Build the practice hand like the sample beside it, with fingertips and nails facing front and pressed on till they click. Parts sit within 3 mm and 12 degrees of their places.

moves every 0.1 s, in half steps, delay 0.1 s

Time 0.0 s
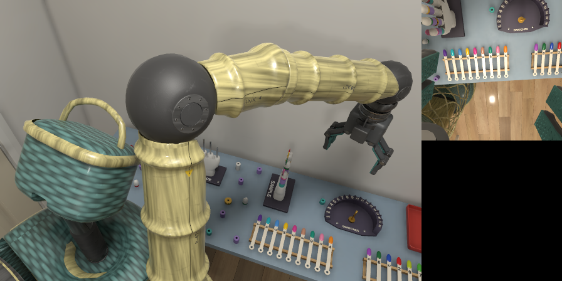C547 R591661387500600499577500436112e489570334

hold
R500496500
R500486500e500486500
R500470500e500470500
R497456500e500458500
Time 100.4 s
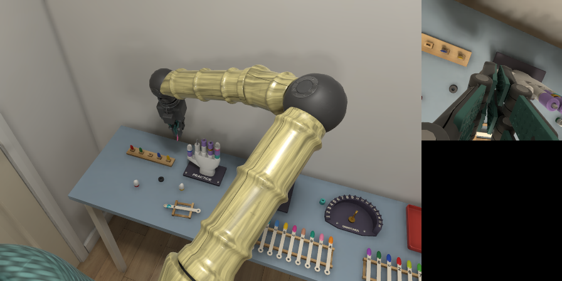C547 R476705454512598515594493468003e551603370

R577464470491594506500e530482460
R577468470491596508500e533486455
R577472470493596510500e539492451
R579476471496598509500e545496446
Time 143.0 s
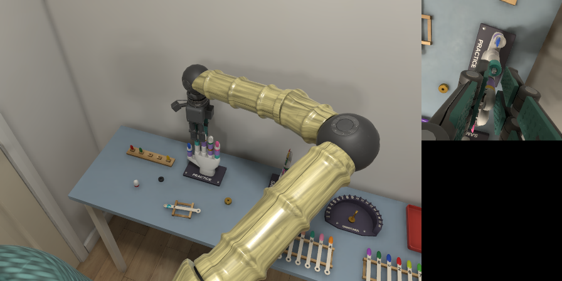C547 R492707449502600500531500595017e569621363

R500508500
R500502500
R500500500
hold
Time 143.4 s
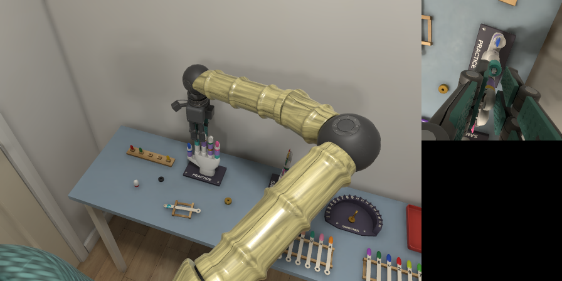C547 R492707449501600500531500595017e569620362

hold
R500500500500500500510
hold
hold
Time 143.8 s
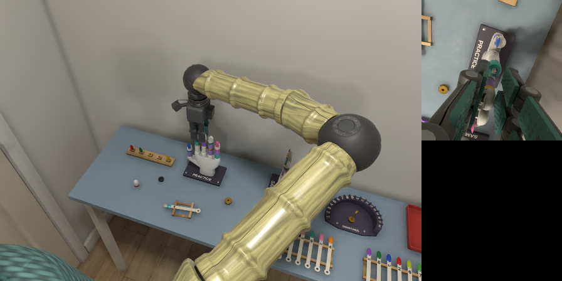C547 R492707449501600500531500595024e569620362

hold
R497486500
R497458500e499486494
R491440498500508500500e498478493
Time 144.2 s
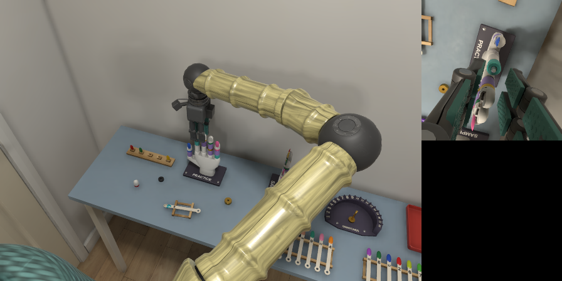C547 R492705449501600500531500595027e569620362

R478442493500526500500e490472497
R460462487500548500500e481470506
R439490485500570500500e470470517
R429512482500582500505e454456525
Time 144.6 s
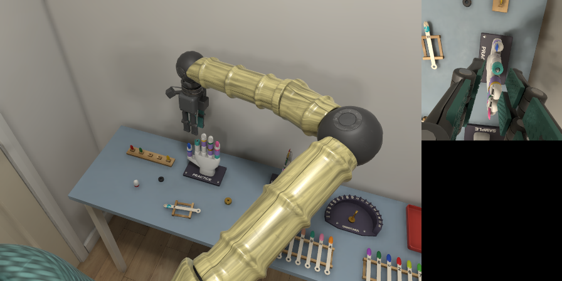C547 R486694448500600500554500584027e568615361

R426530480498588499500e440442527
R426536480500590500500
R426544480500590500500
R426550480500590500500e441478539
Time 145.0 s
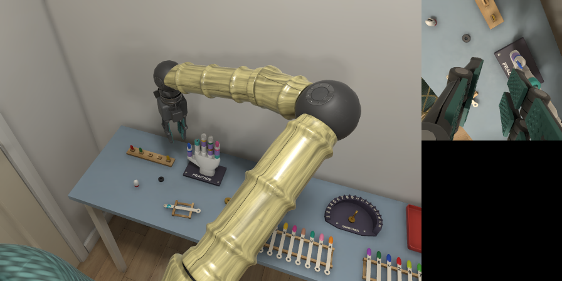C547 R471701444501600500594499535032e556604367

R426558480502592501500e437484541
R426562480502590501500e432484541
R426566480500590503500e425486544
R427572481499588502500e419490545
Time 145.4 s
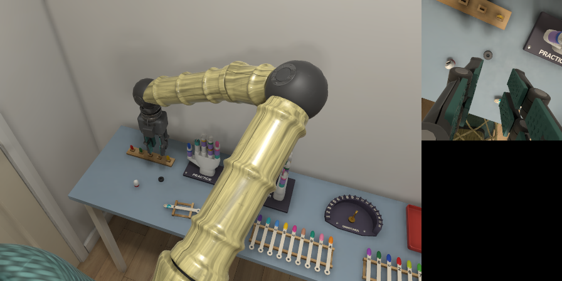C547 R455714439501600500595499469032e542599376

R430580480500586500500e413496547
R434584481500580500500e413504547
R446580485502566501500e422510542
R460576487502550501500e435516537
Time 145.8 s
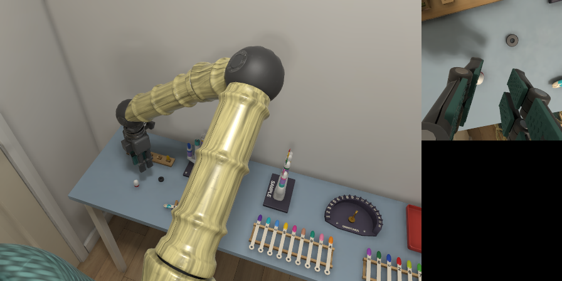C547 R441731435501600499561499421032e523598386

R478558493502528501500
R491538498502514501500
R497518500
R498504499
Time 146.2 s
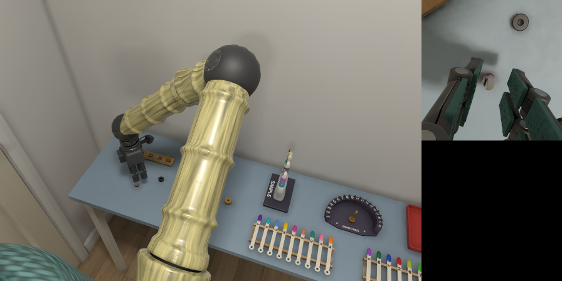C547 R436742434501600500544500410032e512602392

hold
hold
R501516498500504500500
R501534498499508502500e493520512
R500542500e491528516
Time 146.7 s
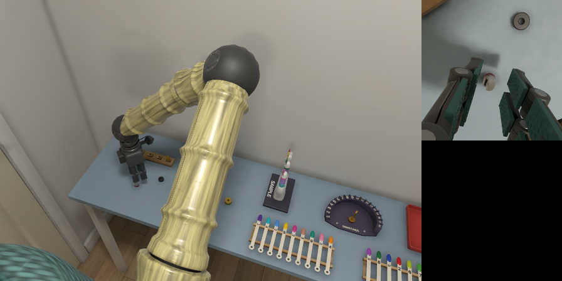C547 R436743434501600501543500410032e512602393

R500540500500502500500e489524514
R498530499e492518511
R498518499500500500477
R500510500
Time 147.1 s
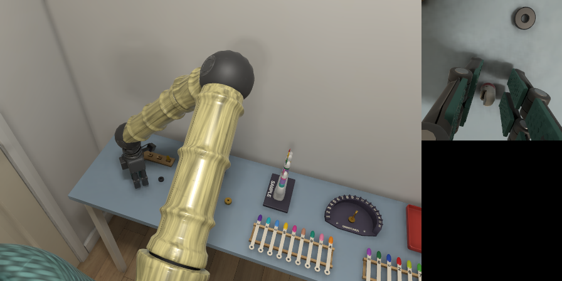C547 R436752434501600500541500409032e510607396

hold
hold
R503476500501498498500
R506446502501490498500e523472480
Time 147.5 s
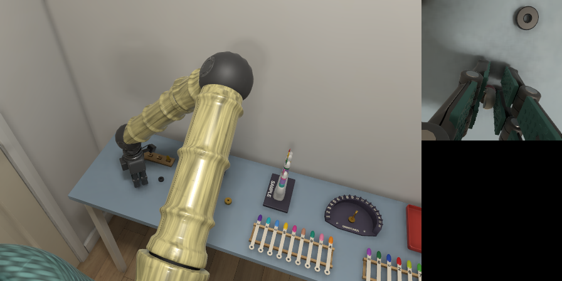C547 R436753434500600500541500409017e510608396

R521418508500470500500e554470468
R539406511500448500500e575476459
R552408517500430500500e586484454
R557416520498422499500e588496456
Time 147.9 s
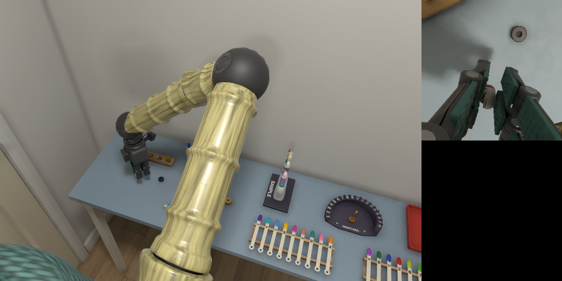C547 R441738436501600501559500419017e519602389

R559424521498418499500e584504458
R560428523498416499500e577508460
R562434521498414499500e569510461
R562436521500414500500e566512462
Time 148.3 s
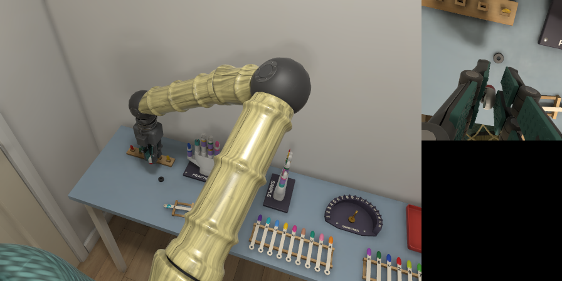C547 R453721440501600500594499467017e538602380

R560442523500414500500e559514464
R563444522501412498500e555516466
R562448521501412498500e551520468
R562450521498412499500e545518469
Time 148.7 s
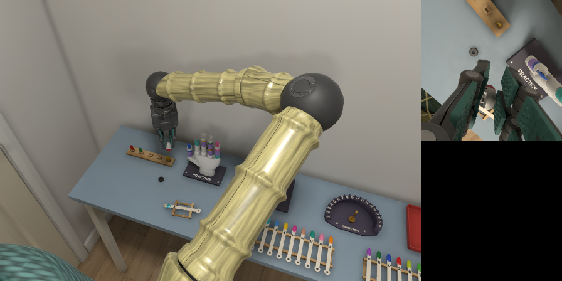C547 R467708445500600500595500530017e551605372

R562456521498414499500e539520474
R559462521500416500500e537520477
R551474518501428498500e532520481
R541490515501442498500
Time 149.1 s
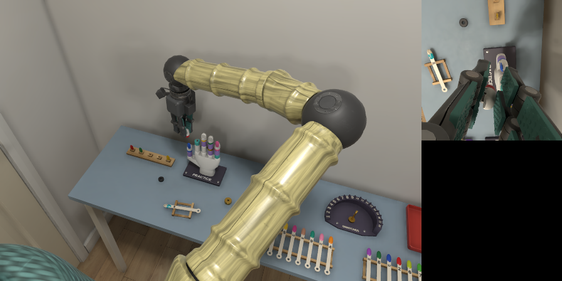C547 R480698449500600499558500581017e561609366

R523516510501464498500
R511534506500482500500
R503540500
R500536500500498500500
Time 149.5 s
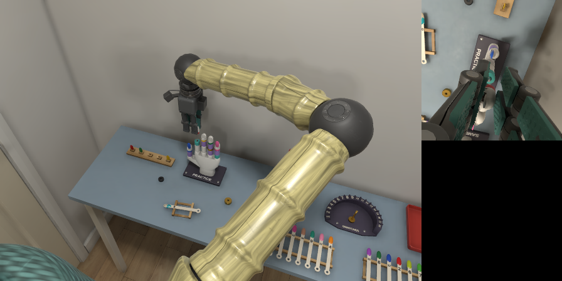C547 R486700451501600500532500595017e564613365

R498520499
R498506499
hold
hold
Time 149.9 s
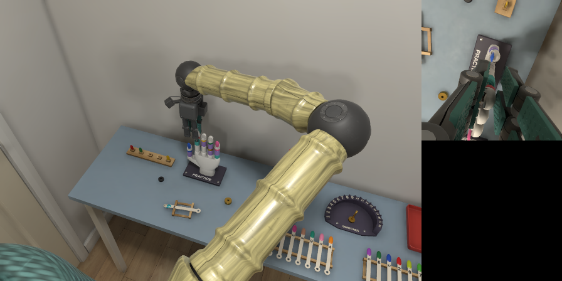C547 R487705451501600500531500595017e564615366

R500502500
R500506500
R498510499e503510502
R498510499
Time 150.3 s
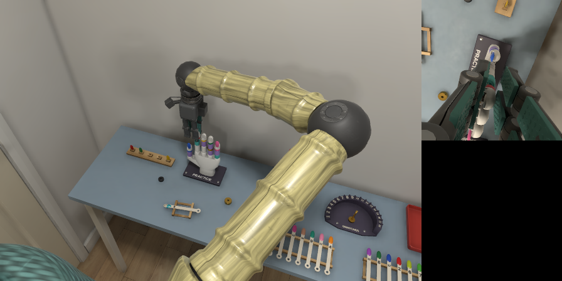C547 R487706451501600500531500595017e564615366

R500512500
R500512500
R498512499
R498514499
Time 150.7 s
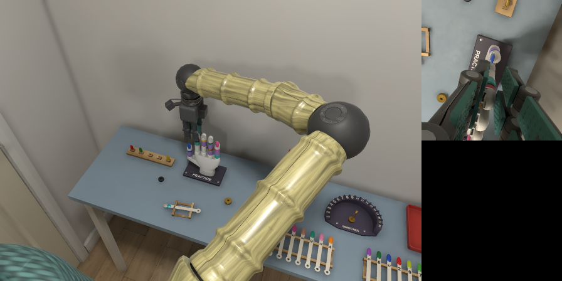C547 R487708451501600500531500595017e564616366

R500516500
R500520500
R500522500
R500522500
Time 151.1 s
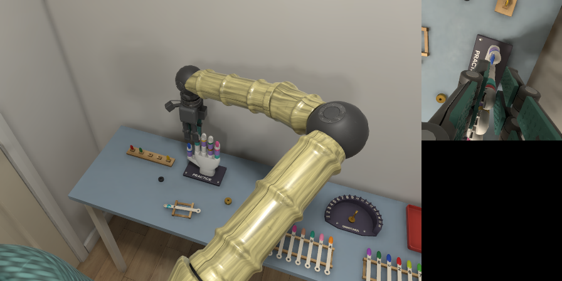C547 R487709451501600500531500595017e564617367

R500524500
hold
R500522500
R500516500
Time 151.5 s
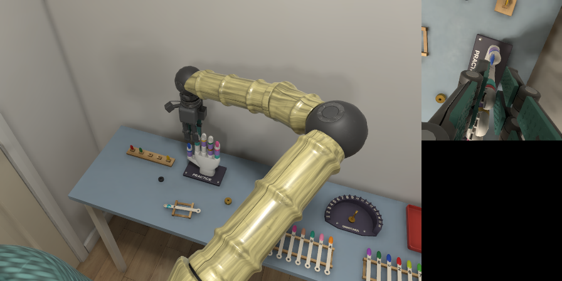C547 R486709451502600500531499595017e563616367

R500512500
R500506500
R500502500
R500498500e506510499
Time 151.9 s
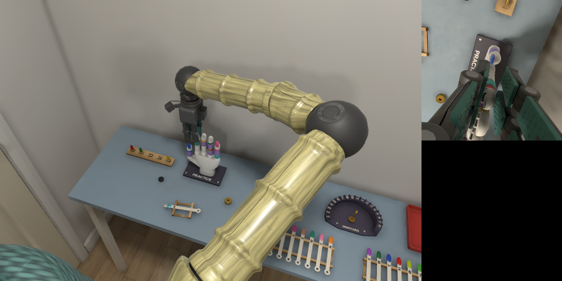C547 R487709451501600500531500595017e563616367

Re506508499
hold
hold
hold
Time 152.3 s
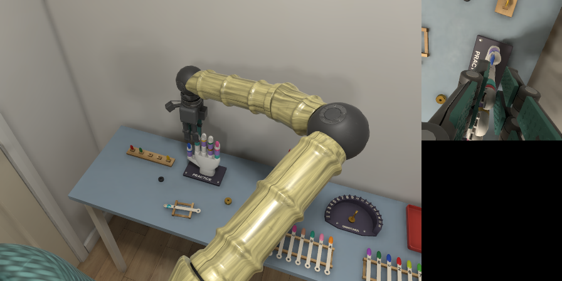C547 R487709451500600500531500595017e564617367

R500498500500500500510
hold
hold
hold
R497488500
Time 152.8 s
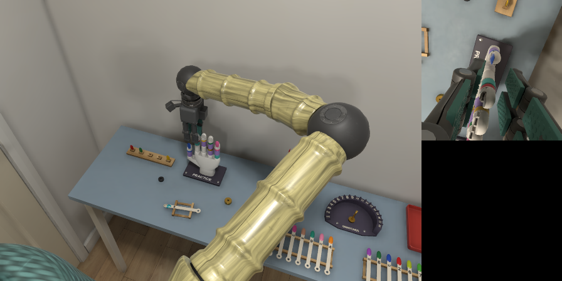C547 R487709451500600500532500595027e564617366

R498460499
R489438502
R472438507503500502500e491482498
R447462518504500508491
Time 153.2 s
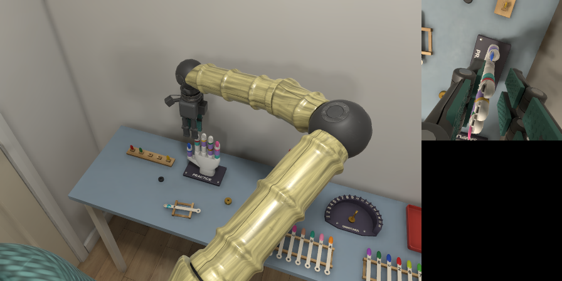C547 R486702452500600500532500595027e564613365

R415496531508500513500
R391526539510502517500e455514551
R381548539511502518500e451530559
R384566538511502518500e450540560
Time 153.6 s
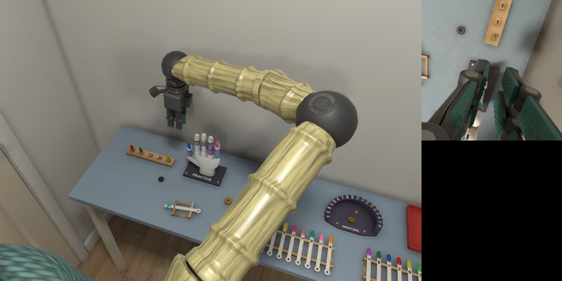C547 R470699457492600505532498595018e557614372

R387576538511502518500e449544559
R394584536511502518500e451550556
R399592532510500517500e449556555
R411596529509500514500e453560550
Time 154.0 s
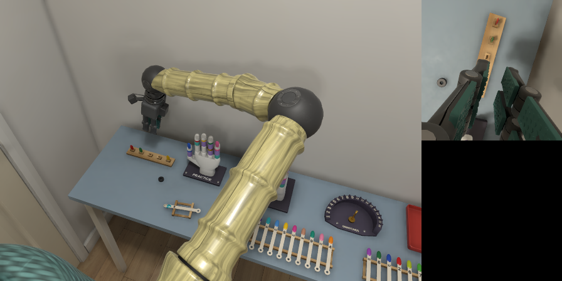C547 R446715465480597512534495594018e545622385

R430594523509502512500e459560542
R454582515506502509500
R475562507504500505500
R492538504
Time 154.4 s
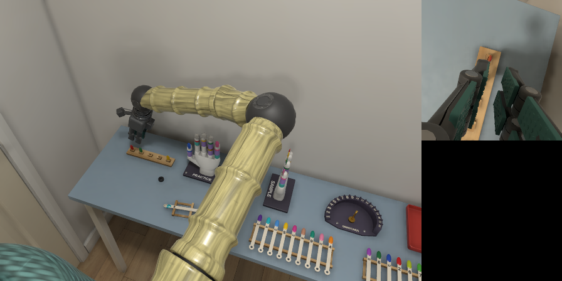C547 R431734471472595516534494594018e536634394

R497518500
hold
hold
R498510499
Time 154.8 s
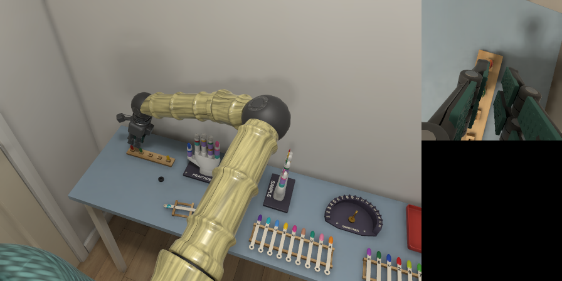C547 R429739471471594517534493594018e534636395

R498522499
R500528500
R500526500e499520504
R501522498
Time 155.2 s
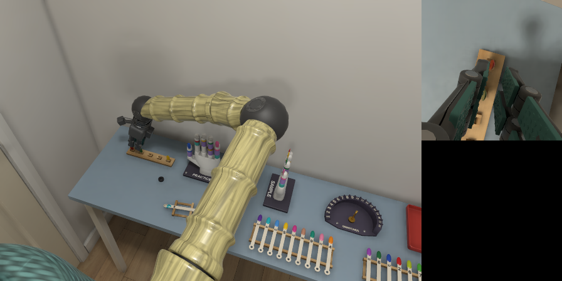C547 R429743471471594517534493594018e534638396

R501514498
R500506500
hold
hold
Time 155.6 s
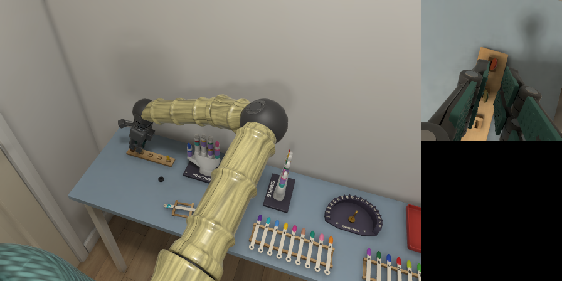C547 R429746471471594517534493594018e534640396

R500500500500500500489
hold
hold
hold
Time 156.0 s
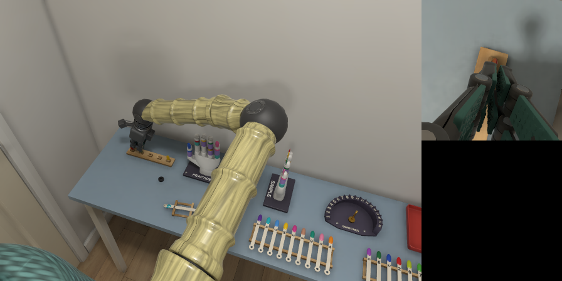C547 R429746471471594517534493594003e534641396

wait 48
R500472500
R504442498500506500500
R522418491500526497500e517438478
R540412483498548496500
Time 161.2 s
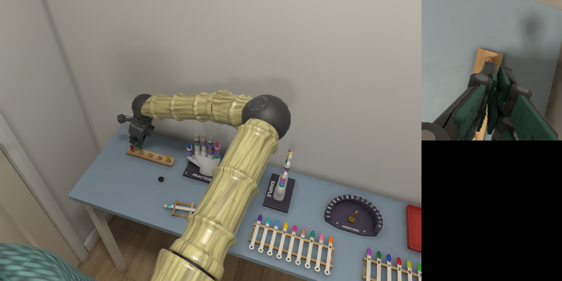C547 R430738471472594519538493592003e534636395

R557412480496566495500
R567420477493578492500e510404460
R572430474490584493500e510416460
R575436473491586496500e506424462
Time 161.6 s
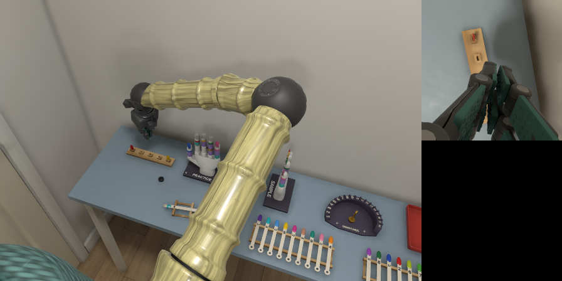C547 R443721466487596526578493563003e538617387

R576440474491586496500e502430464
R575444473489586494500e501440466
R573446472488588496500e505448466
R573450472488588499500e508456466
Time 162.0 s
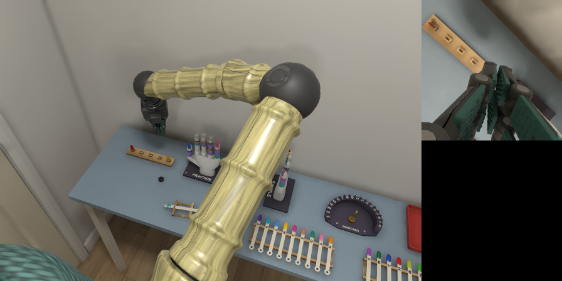C547 R459708461506597522600493505003e540603379

R576452472489588502500e513462465
R576456472490588503500e517468463
R575456473489588504500e523472462
R576460472491590506500e527476460
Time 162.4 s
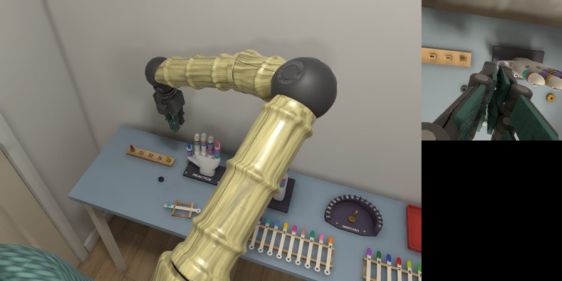C547 R475698454514599509583493444003e543595371

R576462472492590507500e532480457
R574468470492588507500e536484455
R573472472494588508500e541488451
R573478472496588509500e545490446
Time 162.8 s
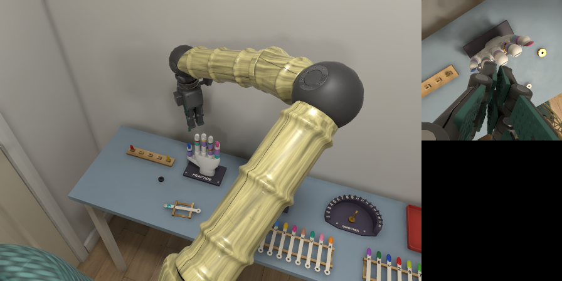C547 R491690448510599496532493406003e551590361

R569490474498582509500e544496448
R561502478500572507500e539500454
R542526484501552506500e527508473
R523544492500530503500e516514492
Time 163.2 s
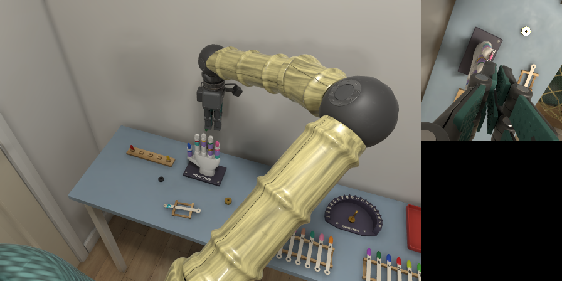C547 R505690443500600493476493403003e560589350

R510546497500514500500e505514506
R501538498e502512511
R497520498
R498506499
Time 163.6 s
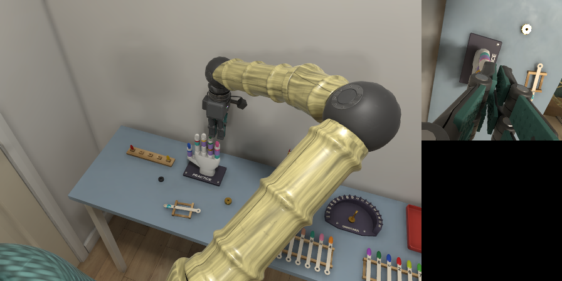C547 R507699442498600493467493406003e562592350

hold
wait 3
R497498500
hold
hold
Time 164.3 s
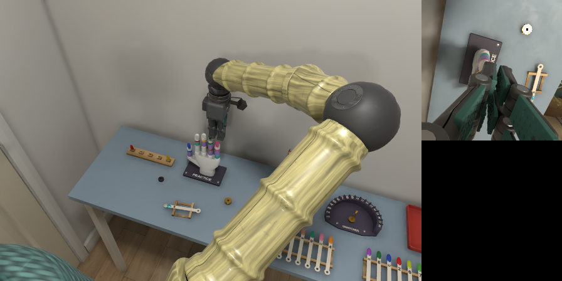C547 R507699442498600493467493406003e562592351

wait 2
R500502500
R500504500
R500506500
R500506500
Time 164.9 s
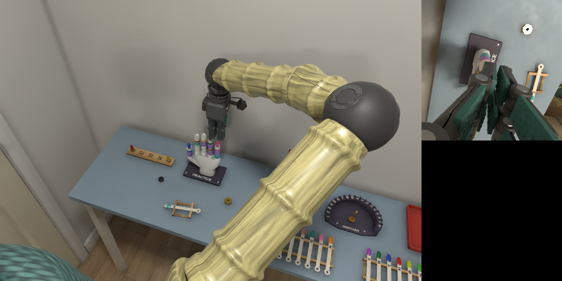C547 R507699442498600493467493406003e562593351

hold
R503500500
R500500500499500494500
R497500500496500489500
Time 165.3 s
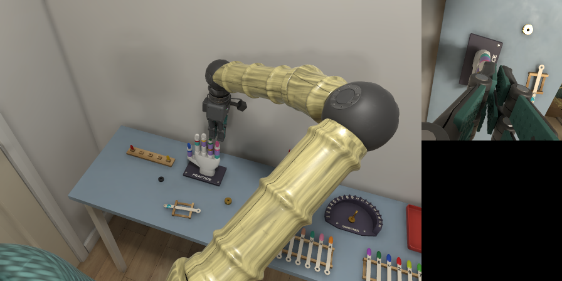C547 R508700443498600493467493406003e562593351

R493498502493500482500
R490498503492500477500
R489498502492500474500e440474537
R489498502491500476500
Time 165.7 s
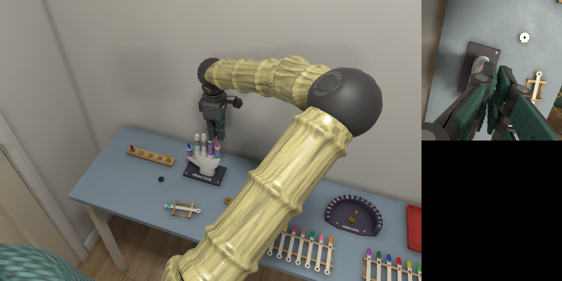C547 R507700443510599489466493406003e554588356

R490498503492500477500
R490500503493500480500
R492504501494500485500
R494508501497500490500
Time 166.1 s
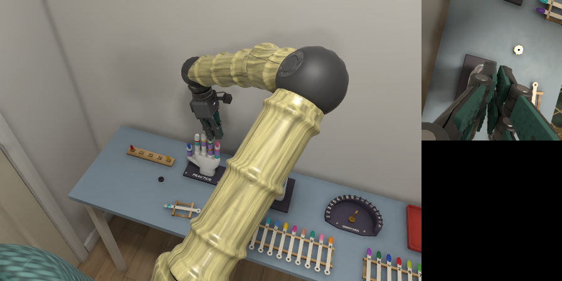C547 R505700444526595483465493407003e541584364

R500508500
R501500498499500502500
hold
hold
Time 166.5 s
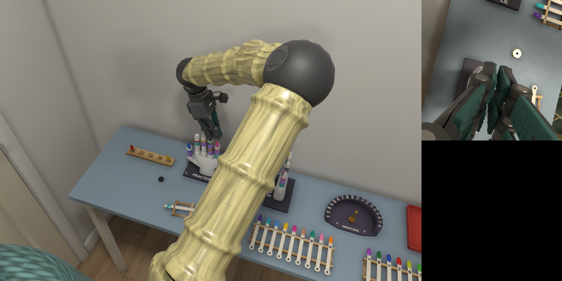C547 R504700444530594482465493407003e538583366

hold
hold
hold
R500500500500500500503
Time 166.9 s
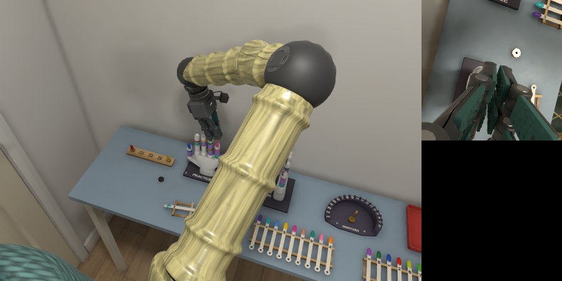C547 R504700444530594481465493407003e538583366

hold
hold
hold
R499498502500500500492
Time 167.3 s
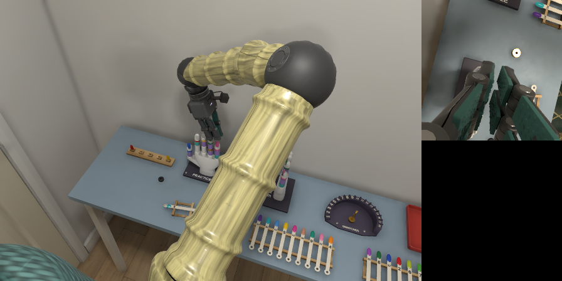C547 R505700444529594481465492407008e539583366

hold
hold
hold
hold
